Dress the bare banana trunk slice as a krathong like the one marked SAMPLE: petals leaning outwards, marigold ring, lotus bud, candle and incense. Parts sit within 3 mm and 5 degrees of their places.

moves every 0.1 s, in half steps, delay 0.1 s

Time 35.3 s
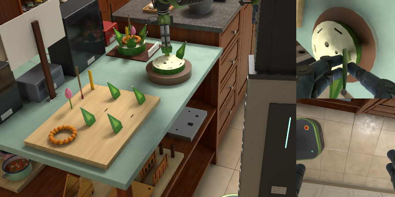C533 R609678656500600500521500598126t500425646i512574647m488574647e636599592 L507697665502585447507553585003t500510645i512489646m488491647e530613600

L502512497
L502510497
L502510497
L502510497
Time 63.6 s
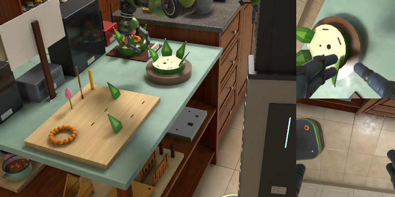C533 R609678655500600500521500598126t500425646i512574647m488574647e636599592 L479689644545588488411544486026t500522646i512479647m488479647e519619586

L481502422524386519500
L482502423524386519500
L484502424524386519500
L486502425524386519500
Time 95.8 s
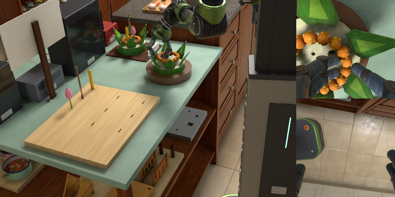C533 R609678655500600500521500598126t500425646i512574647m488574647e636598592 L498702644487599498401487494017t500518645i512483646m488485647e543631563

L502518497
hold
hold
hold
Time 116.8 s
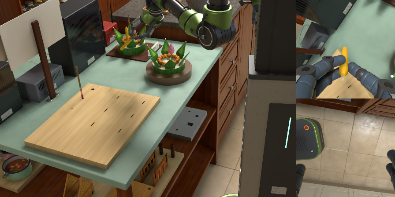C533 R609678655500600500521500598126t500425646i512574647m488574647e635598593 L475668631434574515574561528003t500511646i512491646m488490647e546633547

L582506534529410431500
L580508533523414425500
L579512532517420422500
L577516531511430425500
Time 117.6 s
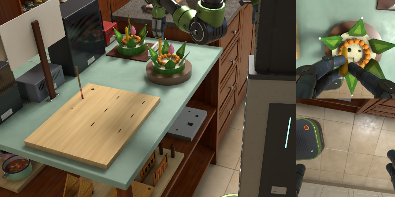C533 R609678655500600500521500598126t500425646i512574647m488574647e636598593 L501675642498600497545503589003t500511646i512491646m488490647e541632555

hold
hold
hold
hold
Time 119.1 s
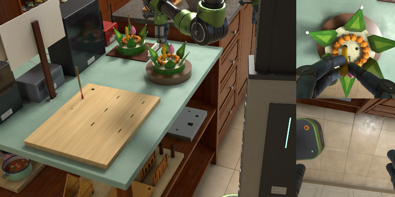C533 R609678655500600500521500598126t500425646i512574647m488574647e636598593 L504682643502600499543500590003t500511646i512491646m488490647e541632555

L502510497
L501512498
L501512498
L501512498
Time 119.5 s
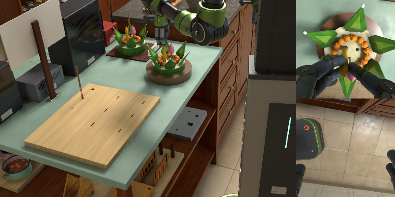C533 R609678655500600500521500598126t500425646i512574647m488574647e636598593 L504684642502600499543500590003t500511646i512491646m488490647e541632554

L501512498
L502512497t500495498i500503500m500505498
L502512497
L502512497
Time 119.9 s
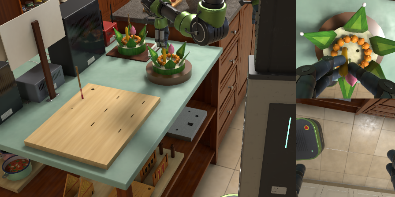C533 R609678655500600500521500598126t500425646i512574647m488574647e636598593 L504686642502600499543500590003t500511645i512491647m488490647e541632554

L501512498
L503512499
L503510499
L502510497
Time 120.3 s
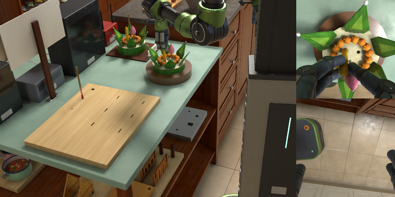C533 R609678655500600500521500598126t500425646i512574647m488574647e636598593 L504689642502600499543500590003t500511645i512491647m488490647e542632554

L502506497
hold
hold
Lt500497499i500502499m500504499
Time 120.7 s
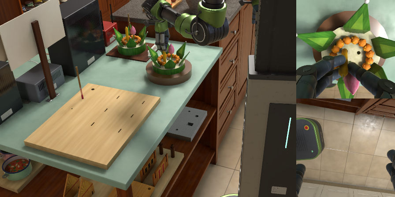C533 R609678655500600500521500598126t500425646i512574647m488574647e636598593 L504690642502600499543500590003t500511646i512491647m488490647e542632554

L501500498t500499500i500501500m500501500
Lt500501500i500499500m500499500
Lt500502500i500497500m500498500
Lt500504500i500496500m500496500
Lt500505500i500494500m500495500
Li500493500m500495500
Lt500502500i500496500m500498500
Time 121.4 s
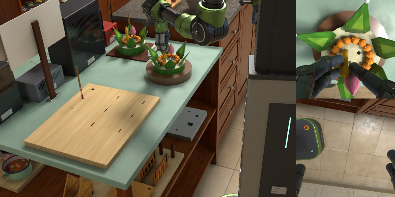C533 R609678655500600500521500598126t500425646i512574647m488574647e636598593 L504691643502600498543500590012t500515646i512487647m488486647e542632554

L502492497i500499500
L500476496
L497458494
L485444486502500501500
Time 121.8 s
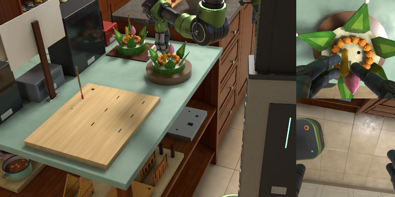C533 R609678655500600500521500598126t500425646i512574647m488574647e636598593 L504689642502600499543500590015t500517646i512484647m488485647e542632554

L468442475506504501500t500504500i500496500m500496500
L444450453516516505500t500507500i500493500m500493500
L419462432530526508500t500506500
L399478416546532517500
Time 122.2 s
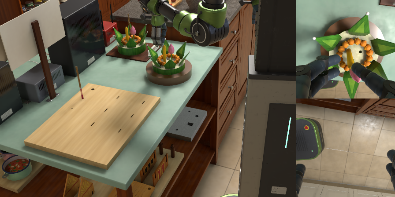C533 R609678655500600500521500598126t500425646i512574647m488574647e636598593 L499681639501600502545497589020t500519646i512482647m488482647e542633553

L388490407558532524500
L385498403566526534500
L385502403570518543500
L389506405568506554500
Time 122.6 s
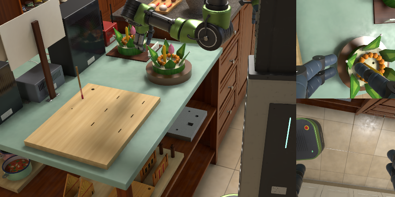C533 R609678655500600500521500598126t500425646i512574647m488574647e636598593 L478678624491592537563476574028t500523646i512478647m488478647e547633545

L389508408566494562500
L392510412560482567500
L393512413555472573500
L397516415545462577500
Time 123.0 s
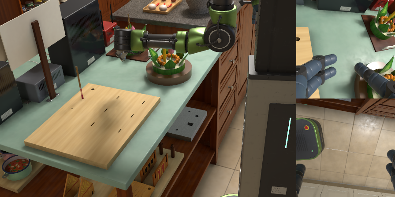C533 R609678655500600500521500598126t500425646i512574647m488574647e636598593 L461679612467568565570471565028t500523646i512478647m488478647e550633544

L399520418536452581500
L402522422524444581500
L406526427516442576500
L412532433506448561500
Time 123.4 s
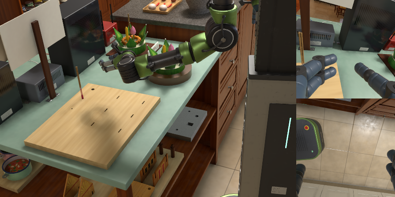C533 R609678655500600500521500598126t500425646i512574647m488574647e636598593 L440681597425522562561487578028t500523646i512478647m488478647e548633545

L421534445499458546500
L437534461497472526500
L457532478
L477520489498494503500
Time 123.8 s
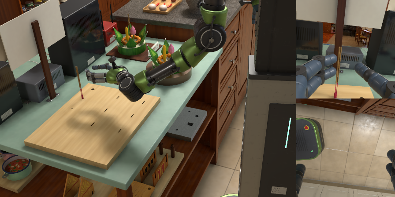C533 R609678655500600500521500598126t500425646i512574647m488574647e636598593 L428685589411501545545499589028t500523646i512478647m488478647e539633545

L491510495
hold
L503500499500500500500
hold
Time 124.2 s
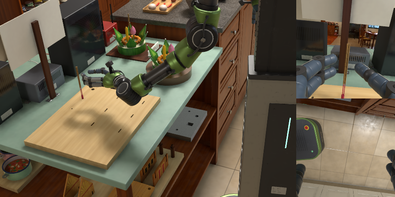C533 R609678655500600500521500598126t500425646i512574647m488574647e636598593 L425688587409500542542500591028t500523646i512478647m488478647e534632545

L501498498
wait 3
L501498498
L499498497
hold
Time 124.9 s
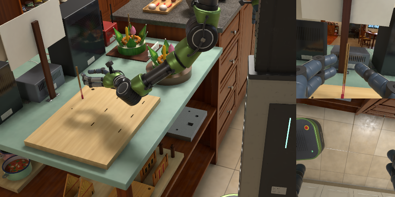C533 R609678655500600500521500598126t500425646i512574647m488574647e636598593 L425688587409500542542500591028t500523646i512478647m488478647e534632545

hold
hold
L483498509t500495500i500505500m500505500
L464500518t500496499i500504499m500503499
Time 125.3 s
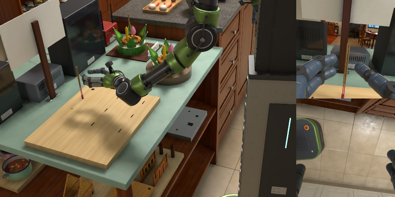C533 R609678655500600500521500598126t500425646i512574647m488574647e636598593 L424688588409500542542500591027t500522646i512478647m488479647e533632545

L448498525t500496500i500505500m500504500
L448500525t500497499i500504499m500503499
L462498517t500495498i500505498m500504499
Lt500499500i500501500m500501500
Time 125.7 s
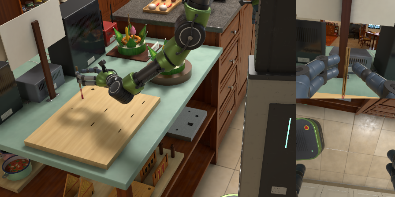C533 R609678655500600500521500598126t500425646i512574647m488574647e636598593 L417688592409500542542500591018t500518645i512483647m488482646e524630547

Li500499500
Lt500502501
hold
hold
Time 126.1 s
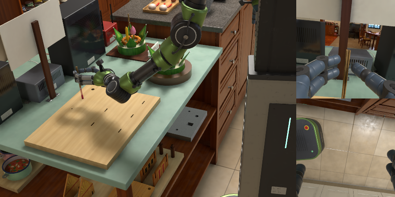C533 R609678655500600500521500598126t500425646i512574647m488574647e636598593 L415688592409500542542500591017t500518645i512483646m488483646e521629547

L500500500t500498500i500501500m500501500
L500500500502500501500t500495498i500504499m500504499
Lt500499500i500501500m500501500
hold
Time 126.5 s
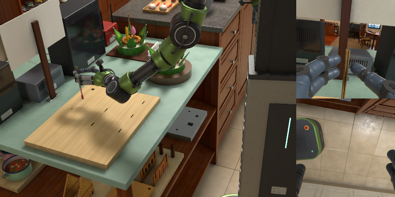C533 R609678655500600500521500598126t500425646i512574647m488574647e636598593 L415689593409500542542500591013t500515644i512485646m488485646e520629547

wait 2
Lt500496500i500504500m500504500
hold
Li500504500m500505500
Lt500496500i500504500m500505500
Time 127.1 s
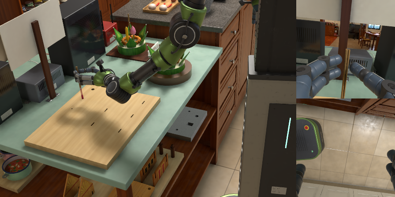C533 R609678655500600500521500598126t500425646i512574647m488574647e636598593 L415688593409499542542500591010t500514645i512487646m488487646e520629547

Lt500496500i500504500m500505500
Lt500498500i500504500m500505500
Lt500499500i500501500m500501500
Lt500496498i500502499m500503498
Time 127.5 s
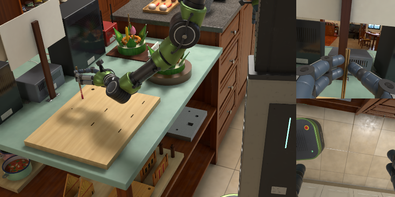C533 R609678655500600500521500598126t500425646i512574647m488574647e636598593 L415688593409499542542500591005t500512646i512490647m488490647e520629547

Lt500493497i500504498m500505497
Lt500492496i500505497m500506497
Li500505498m500506498
Lt500493497
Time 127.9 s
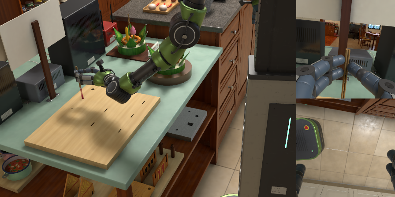C533 R609678655500600500521500598126t500425646i512574647m488574647e636598593 L415688593409499542542500591003t500511645i512490646m488490647e520629547

hold
Lt500494498m500507497
hold
hold
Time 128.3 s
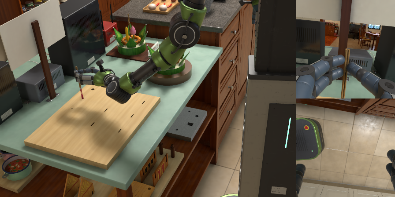C533 R609678655500600500521500598126t500425646i512574647m488574647e636598593 L415688593409500542542500591003t500510645i512490646m488490647e520629547

L501490498
L501482498
L502472497
L502466497
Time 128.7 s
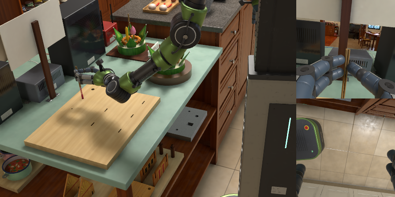C533 R609678655500600500521500598126t500425646i512574647m488574647e636598593 L415687593409500543543500591003t500511645i512490646m488490647e521629547

L502464497
L502468497
L501476498
hold
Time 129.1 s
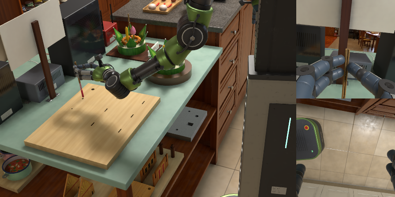C533 R609678655500600500521500598126t500425646i512574647m488574647e636598593 L415682593410500543543500590003t500511645i512490646m488491646e527631547

L501494498
hold
hold
L502476497
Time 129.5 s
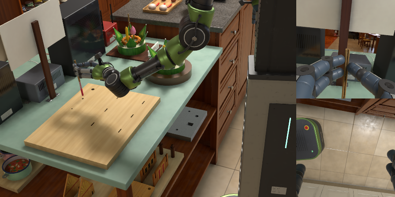C533 R609678655500600500521500598126t500425646i512574647m488574647e636598593 L415681593409500543543500591003t500511645i512490646m488491646e528631547

L502448497500502500500
L502408497502508501500
L504380498502514501500
L507370500502522504500
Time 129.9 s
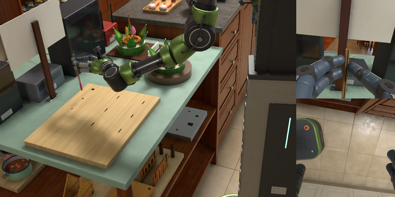C533 R609678655500600500521500598126t500425646i512574647m488574647e636598593 L415672593411499545545499589003t500511645i512490646m488491646e532632546

L516376505502526504500
L533396515502528504500
L554418527502528504500
L583442544502532504500
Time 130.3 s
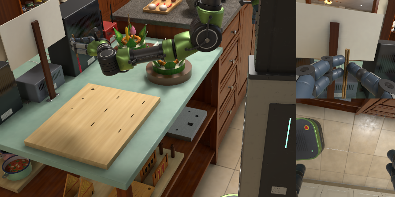C533 R609678655500600500521500598126t500425646i512574647m488574647e636598593 L419651595419498559559499581003t500511645i512490646m488491646e538633545

L609462559502536504500
L629478573502542504500
L638490578502544504500
L641496580502546504500
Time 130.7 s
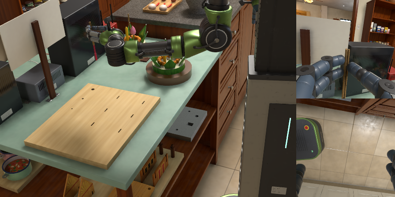C533 R609678655500600500521500598126t500425646i512574647m488574647e636598593 L436646605431496573573499569003t500511645i512490646m488491646e545633545

L643498581503546502500
L643498581502546501500
L643498581501546503500
L645498582499546502500
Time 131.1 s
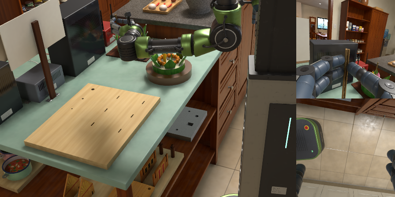C533 R609678655500600500521500598126t500425646i512574647m488574647e636598593 L460646619452495588588499548003t500511645i512490646m488491646e554633544

L645500582499546502500
L645498582499546502500
L643502581499546502500
L631508576497544501500i500506498m500506498
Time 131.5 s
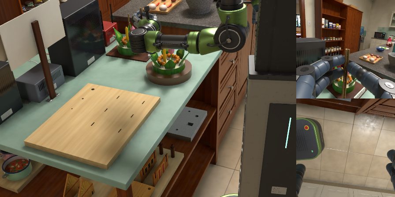C533 R609678655500600500521500598126t500425646i512574647m488574647e635598593 L485646633476496597597501524003t500511645i512490646m488491646e559632540

L618518568497540501500
L590534552497532501500
L564550537499524502500
L536570518499518502500
